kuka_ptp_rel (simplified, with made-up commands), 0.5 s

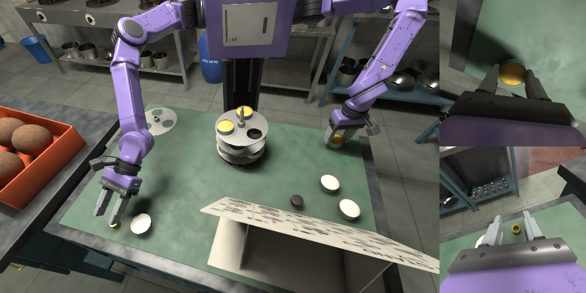R joints 99 32 41 59 -128 -38 -68, 780 -417 80, 78 -37 -50, -43 -90 0, 44. L joints 124 51 35 104 -54 -70 -118, 494 300 44, 0 0 -100, 8 -100 0, 54. Torso joints 690. Camera 979 -84 613, -63 -4 -78, -1 100 -5

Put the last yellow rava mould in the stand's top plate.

R: PTP_REL {A1 -0.08, A2 -0.07, A3 0.00, A4 -0.11, A5 0.01, A6 0.03, A7 -0.01}
L: PTP_REL {A1 1.38, A2 -10.94, A3 6.65, A4 -1.81, A5 9.04, A6 -4.25, A7 8.06}
L: GRIP(44.2)
